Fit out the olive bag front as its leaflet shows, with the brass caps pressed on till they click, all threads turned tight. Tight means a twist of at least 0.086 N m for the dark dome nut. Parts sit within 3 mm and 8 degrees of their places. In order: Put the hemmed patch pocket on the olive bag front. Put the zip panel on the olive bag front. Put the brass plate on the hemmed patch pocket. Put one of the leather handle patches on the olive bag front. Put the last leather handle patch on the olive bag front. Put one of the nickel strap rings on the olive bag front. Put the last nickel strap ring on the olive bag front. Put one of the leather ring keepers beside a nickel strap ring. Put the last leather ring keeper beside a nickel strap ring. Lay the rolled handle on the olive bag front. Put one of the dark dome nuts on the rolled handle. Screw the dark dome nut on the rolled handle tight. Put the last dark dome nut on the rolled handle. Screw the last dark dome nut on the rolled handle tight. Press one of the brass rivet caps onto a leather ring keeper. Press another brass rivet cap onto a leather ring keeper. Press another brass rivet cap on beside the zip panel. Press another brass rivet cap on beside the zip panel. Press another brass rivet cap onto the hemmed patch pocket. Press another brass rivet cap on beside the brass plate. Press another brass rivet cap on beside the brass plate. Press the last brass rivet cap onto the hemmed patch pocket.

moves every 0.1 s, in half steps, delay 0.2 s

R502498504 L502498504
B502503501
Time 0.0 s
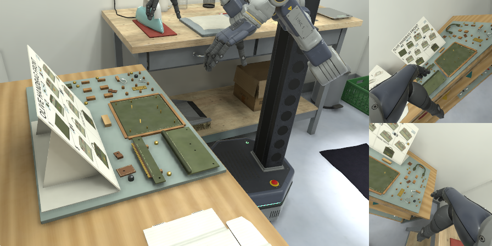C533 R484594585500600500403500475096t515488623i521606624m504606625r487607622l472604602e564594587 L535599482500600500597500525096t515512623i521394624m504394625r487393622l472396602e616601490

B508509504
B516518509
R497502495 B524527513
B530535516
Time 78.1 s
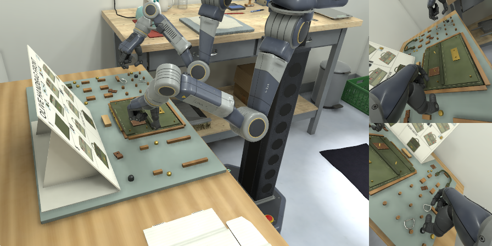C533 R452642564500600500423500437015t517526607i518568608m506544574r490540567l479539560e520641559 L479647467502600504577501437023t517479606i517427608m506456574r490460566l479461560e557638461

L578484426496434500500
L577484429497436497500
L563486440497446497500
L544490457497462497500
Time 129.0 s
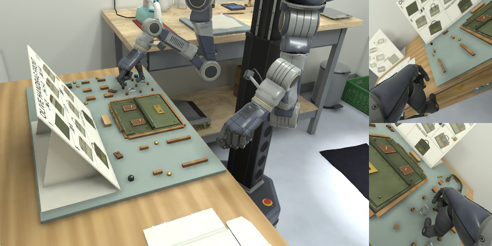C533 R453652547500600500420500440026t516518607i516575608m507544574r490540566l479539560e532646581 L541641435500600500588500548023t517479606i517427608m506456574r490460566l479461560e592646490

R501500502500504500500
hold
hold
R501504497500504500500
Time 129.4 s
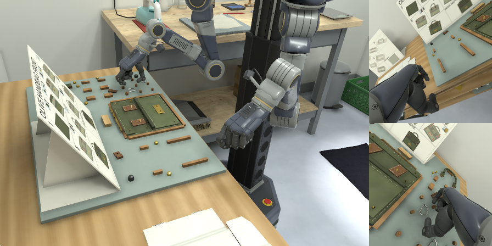C533 R453652547500600500413500451026t516518607i516575608m507544574r490540566l479539560e535645580 L541641435500600500588500548023t517479606i517427608m506456574r490460566l479461560e592646490

R504510494499510503500
R505516491499514503500
R507520490499516503500
R504520494499510503500
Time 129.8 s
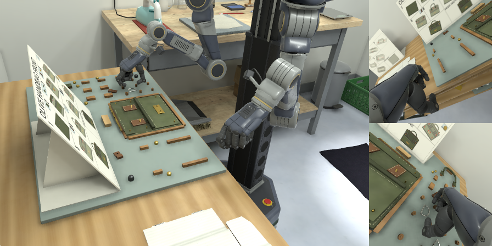C533 R454654546499600500410499456026t516518607i516575608m507544574r490540566l479539560e537645580 L541641435500600500588500548023t517479606i517427608m506456574r490460566l479461560e592646490

R502516499e524492489
R501512502
R501508502500502500500
R501504502
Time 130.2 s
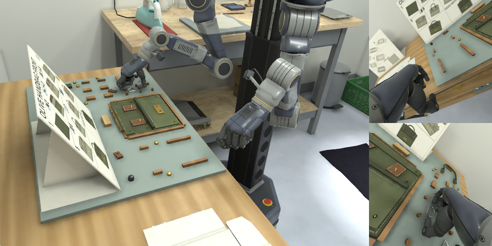C533 R454658544498600499408498462026t516518607i516575608m507544574r490540566l479539560e543643579 L541641435500600500588500548023t517479606i517427608m506456574r490460566l479461560e592646490

hold
R501502502
hold
Rt501504500i501496500
Rt501505500i501495500
hold
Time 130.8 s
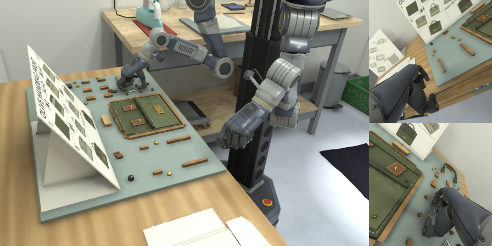C533 R454658544498600499407498462026t516518606i516575608m507544574r490540566l479539560e544643578 L541641435500600500588500548023t517479606i517427608m506456574r490460566l479461560e592646490

Ri500495500
Ri500495500
Ri500495500
Rt500497500i501495500
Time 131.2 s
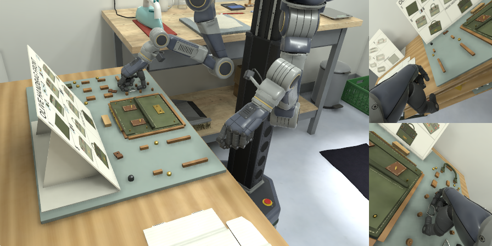C533 R454658544498600499407498462020t517522606i517570608m507544574r490540566l479539560e544643578 L541641435500600500588500548023t517479606i517427608m506456574r490460566l479461560e592646490

Ri501495500
Rt500501500i500499500
Rt500505500i500498499l500500499
Rm500500497r500501498l500500498
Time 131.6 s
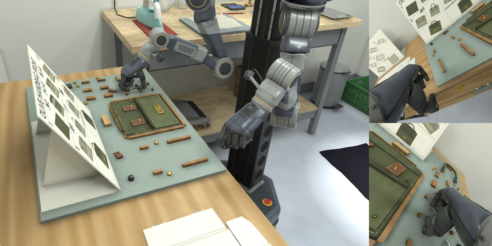C533 R454658544498600499407498462019t517520606i518564608m507544574r490540566l479539560e544643578 L541641435500600500588500548023t517479606i517427608m506456574r490460566l479461560e592646490

Rt501505499i501496498r500500497l500500497
Ri501494497m500500497
Rt500504498i501492497m500500497r500500497l501501497
hold
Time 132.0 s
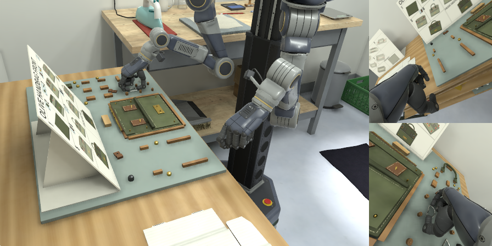C533 R454658544498600499407498462016t517524607i517567608m507544571r490540564l479539557e544643578 L542641435500600500588500548023t517479606i517427608m506456574r490460566l479461560e592646490

Rt499505498m500500497r500500497l501501498
R500498500t500506498m500500497r500500497l500500498
R501492502i502491496m500500497l500500498
R501482502i502490495m500500497r500501497l500500498
R501472502
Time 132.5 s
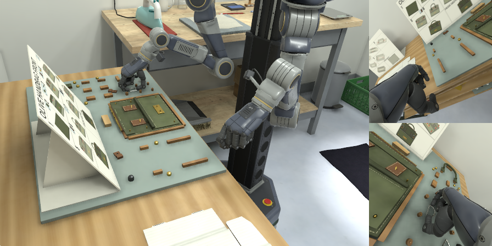C533 R454658544498600499407498462016t517524607i517567608m507544568r490540561l479540555e544643578 L541641435500600500588500548023t517479606i517427608m506456574r490460566l479461560e592646490

R501470497500496500500t499506497i502490496m500501498l500501498
R504472489500490500500
R507478468500478500500i502491496m500501498r500501499
R513486443499462498500
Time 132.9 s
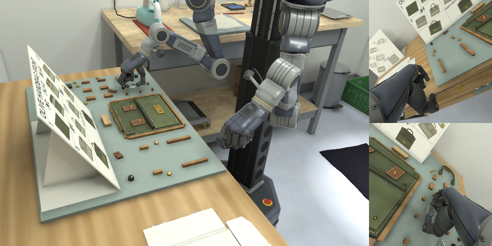C533 R454653544498600499408498461016t518524607i518567608m507544564r490541558l479540552e539644580 L541641435500600500588500548023t517479606i517427608m506456574r490460566l479461560e592646490

R518492419499448498500
R520496405499438498500i501491496r499501499l500501500
R522500400500432500500
R523500397500432500500
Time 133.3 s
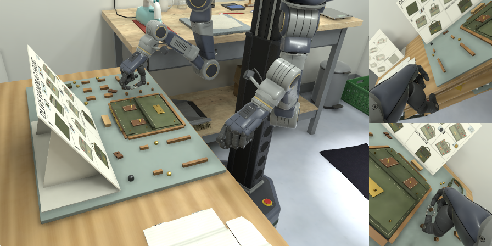C533 R457650532499600499422498438017t517524607i518567608m507545563r490542557l478541551e527647584 L541641435500600500588500548023t517479606i517427608m506456574r490460566l479461560e592646490

R523498397499432498500
R524498399499432498500e377472491
R523498397497432499500e382462478
R523500397497432499500
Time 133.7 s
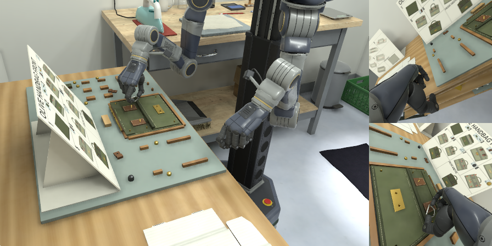C533 R462650509500600500463500407017t517524607i518567608m507545562r489542556l478542551e502645586 L541641435500600500588500548023t517479606i517427608m506456574r490460566l479461560e592646490

R524500399497434499500
R522500404497438499500
R516506424497452499500
R511514448497468499500
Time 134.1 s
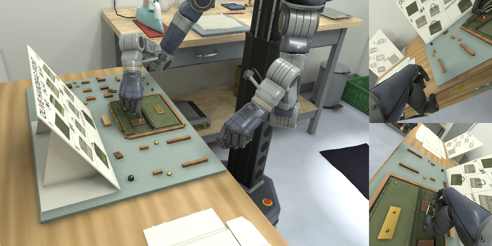C533 R467650486500600501515501401017t517524607i518567608m507545562r489542556l478542551e477635577 L541641435500600500588500548023t517479606i517427608m506456574r490460566l479461560e592646490

R508516474497482499500
R504512494
R500506500
hold
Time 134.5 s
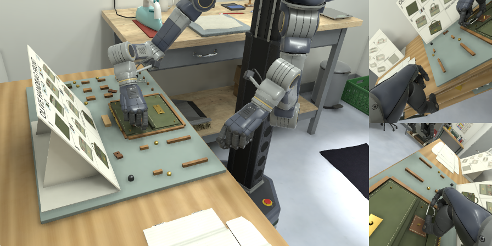C533 R470653474501600501541501409017t517524607i518567608m507545562r489542556l478542551e471628566 L541641435500600500588500548023t517479606i517427608m506456574r490460566l479461560e592646490

R501500502498500501500
hold
hold
R500500500
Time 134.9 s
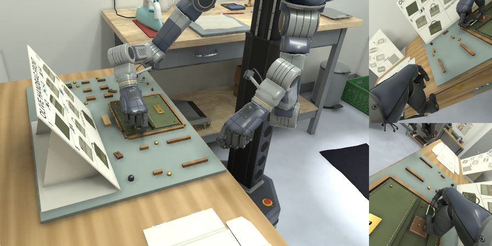C533 R470654474501600500541500409017t517524607i518567608m507545562r489542556l478542551e471629567 L541641435500600500588500548023t517479606i517427608m506456574r490460566l479461560e592646490

R500502500500502500500
R499504498500504500500
R501504497
R502506499500502500500
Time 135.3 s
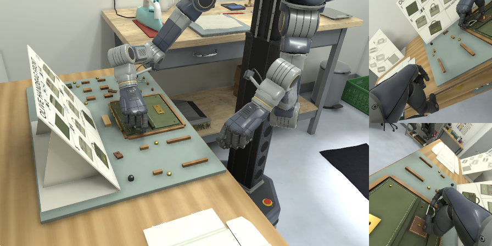C533 R470654473500600500541500409017t517524607i518567608m507545562r489542556l478542551e471629567 L541641435500600500588500548023t517479606i517427608m506456574r490460566l479461560e592646490

R501506502
R501504502
R501504502
hold
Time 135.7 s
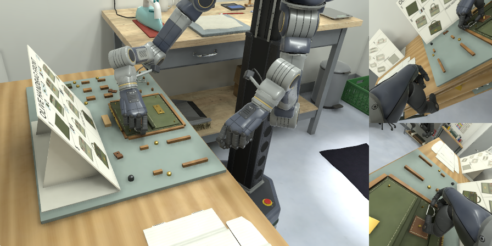C533 R470656473500600500539500408017t517524607i518567608m507545562r489542556l478542551e472629567 L541641435500600500588500548023t517479606i517427608m506456574r490460566l479461560e592646490

hold
Rt499505498i501493497
Rt499502499i500497499
Rt500499500i500501500
Rt500497500i500502500
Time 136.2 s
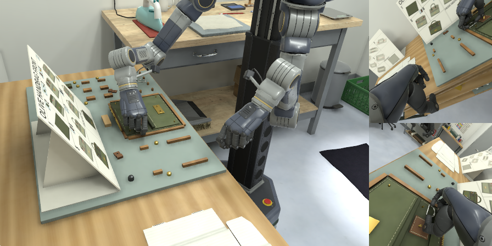C533 R470656473500600500539500408016t517525607i518567609m507545562r489542556l478542551e472630567 L541641435500600500588500548023t517479606i517427608m506456574r490460566l479461560e592646490

Rt500495501i500504500
Rt500495501
Ri500503500
Rt500496500i500502500
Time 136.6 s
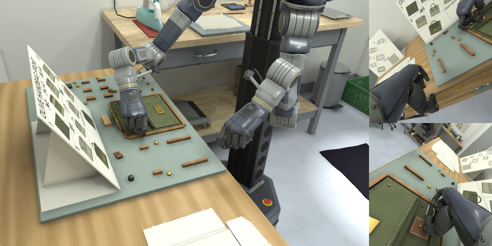C533 R470656473500600500539500408019t517523606i518569608m507545562r489542556l478542551e472630567 L541641435500600500588500548023t517479606i517427608m506456574r490460566l479461560e592646490

Ri500501500
hold
Rt500497501
hold
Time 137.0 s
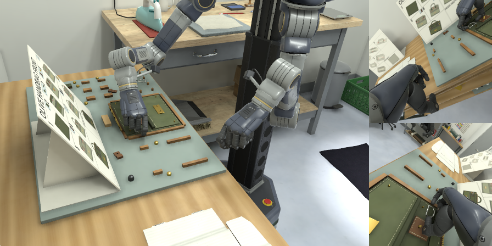C533 R470656473500600500539500408023t517520606i518571608m507545562r489542556l478542551e472630567 L541641435500600500588500548023t517479606i517427608m506456574r490460566l479461560e592646490

hold
R499496503t500497501
R499490503
R499480507500502500500
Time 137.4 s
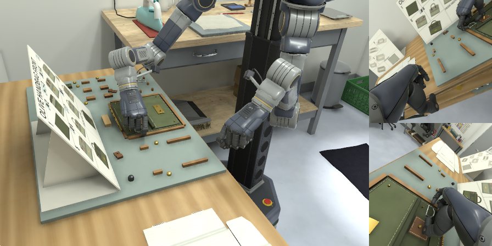C533 R470656473500600500539500408023t517520606i518571608m507545562r489542556l478542551e472630567 L541641435500600500588500548023t517479606i517427608m506456574r490460566l479461560e592646490

R498472514498506501500t500503500i499501500m500499505r500500503l501498502
R488472536498516501500t500504499i499501499m500498507r500499504l500499503
R478476561500526500500i499500499m500498508r500498507l501498506
R467478586500536500500m500500506r500500504l500500504
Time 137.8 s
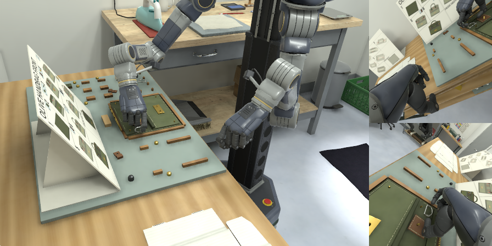C533 R469652474500600500537500407026t517518607i518572608m507545563r489542557l478541552e472629567 L541641435500600500588500548023t517479606i517427608m506456574r490460566l479461560e592646490

R462482604500546500500m500500505r500500504e543534568
R461484611502550499500l500500502
R459484612502548499500r500500502
R457484612502548499500
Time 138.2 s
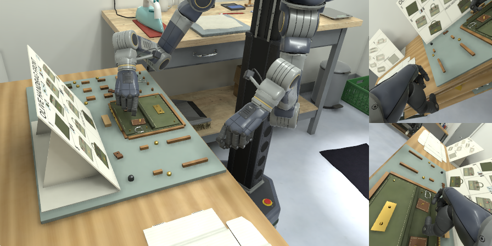C533 R462648492500600499511499401021t517522606i517572608m507543572r490541563l478540557e478636580 L541641435500600500588500548023t517479606i517427608m506456574r490460566l479461560e592646490

R459486612502548499500r500499501l501500501
R461486606503546501500
R464486598503544501500r500499501
R473490574502534499500l500499501
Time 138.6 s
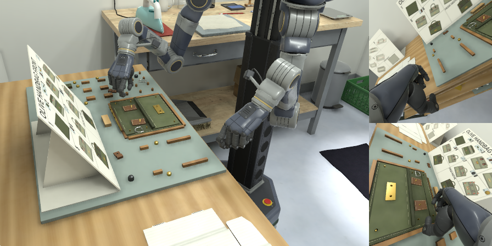C533 R453644516501600499473499404021t516522606i517572608m507543574r490541565l478540558e493642589 L541641435500600500588500548023t517479606i517427608m506456574r490460566l479461560e592646490

R482494548502520499500
R491496524503510501500
hold
hold
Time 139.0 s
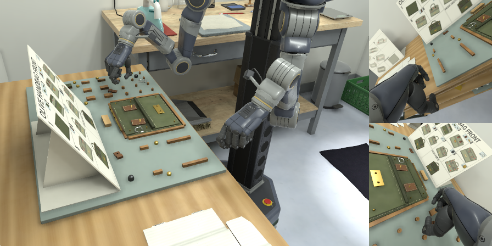C533 R446642533501600499450500414021t516522606i517572608m507543574r490540566l478539560e500644591 L541641436500600500588500548023t517479606i517427608m506456574r490460566l479461560e592646490

hold
B500499500
B496491500
B491479501
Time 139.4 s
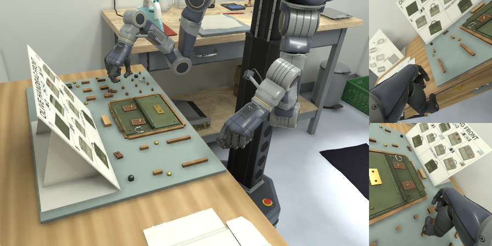C533 R446642534500600500448500415021t516522606i517572608m507543574r490540566l478539560e500644591 L541641435500600500588500548023t517479606i517427608m506456574r490460566l479461560e592646490

B489472502
B490475502
B494487501
hold
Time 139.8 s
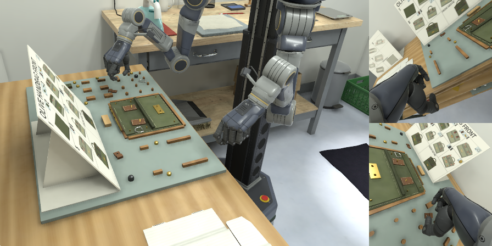C533 R444642538500600501449500414021t516522606i517572608m507543574r490540566l478539560e497644598 L540642440500600500587500549023t517479606i517427608m506456574r490460566l479461560e589646498

hold
hold
hold
hold
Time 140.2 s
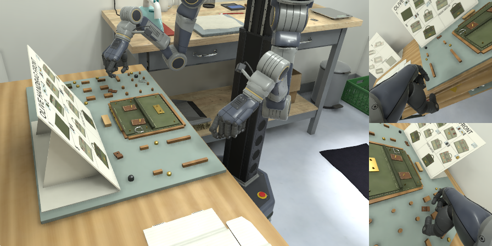C533 R442642543500600500449500414021t516522606i517572608m507543574r490540566l478539560e495644602 L538641446500600500587500549023t517479606i517427608m506456574r490460566l479461560e588646501

hold
hold
hold
hold
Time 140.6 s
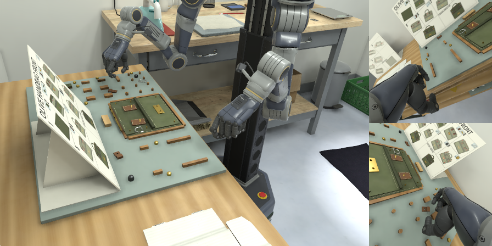C533 R442642544500600500449500414021t516522606i517572608m507543574r490540566l478539560e495644601 L538641447500600499587500549023t517479606i517427608m506456574r490460566l479461560e588646501

hold
Rt500499503i499503505
Rt501491513i498512514
Rt502479517i498525516
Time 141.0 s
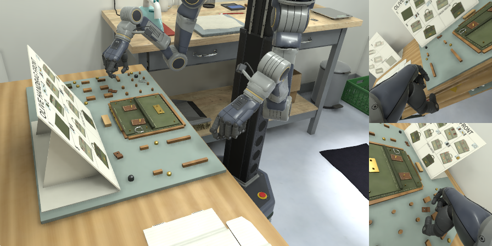C533 R442642544500600500449500414021t516522606i517572608m507543574r490540566l478539560e495644601 L538641446500600500587500549023t517479606i517427608m506456574r490460566l479461560e588646501

Rt499470513i500527510
Rt499476505i501517503
Rt498487500i501509499
Rt498495499
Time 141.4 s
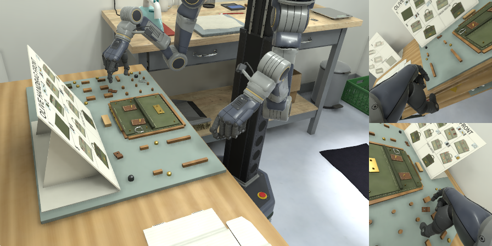C533 R442642544500600500449500414052t518502623i514596624m507543574r490540566l478539560e495644601 L538641446500600500587500549023t517479606i517427608m506456574r490460566l479461560e588646501

hold
Ri500501500
Rt500506501i500495502
R510502511500494500500t501511501i500482502
R519504522500488500500t501513501
R536510540500478500500t500512500i500488500
